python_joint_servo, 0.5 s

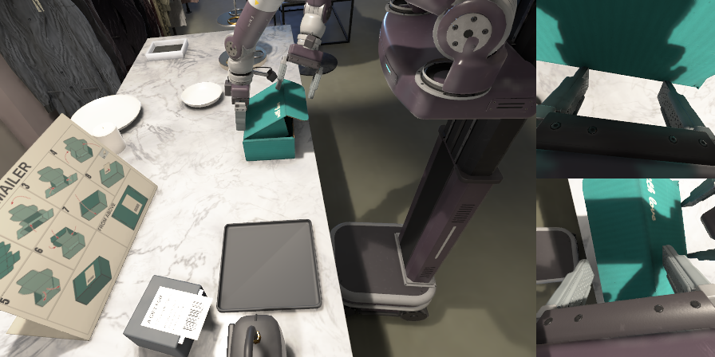R joints 1 11 65 100 112 32 -32, 371 -86 148, 28 49 -83, 93 8 36, 94. L joints -26 61 18 63 -7 32 37, 533 -27 97, 12 1 -99, -10 100 0, 94. Torso joints 934. Base. Camera 325 761 663, 13 -68 -73, -99 -10 -8
right.servo_j([0.022, 0.188, 1.128, 1.744, 1.957, 0.563, -0.566])
right.gripper.move(0.094)
left.servo_j([-0.454, 1.069, 0.307, 1.101, -0.120, 0.561, 0.648])
left.gripper.move(0.094)
torso.move(0.934)
base.move(0.000, 0.000, 0.000)

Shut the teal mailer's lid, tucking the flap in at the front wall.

right.servo_j([-0.002, 0.521, 0.539, 1.916, 1.289, 0.501, 0.224])
right.gripper.move(0.078)
left.servo_j([-0.452, 1.076, 0.313, 1.102, -0.113, 0.545, 0.643])
